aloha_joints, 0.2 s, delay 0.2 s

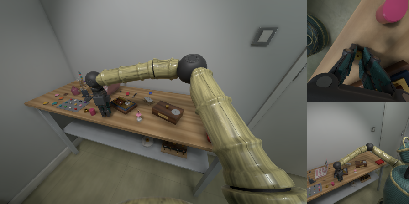R joints 113 -2 76 85 114 78 -13, 660 292 24, 0 0 -100, 100 6 0, 17. Torso joints 402. Head -2 35. Camera 138 -2 468, 82 -2 -57, -3 -100 0
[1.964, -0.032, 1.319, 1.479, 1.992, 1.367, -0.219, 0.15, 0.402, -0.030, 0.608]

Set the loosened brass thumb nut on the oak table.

[1.960, -0.032, 1.319, 1.477, 1.992, 1.366, -0.224, 0.10, 0.402, -0.029, 0.608]
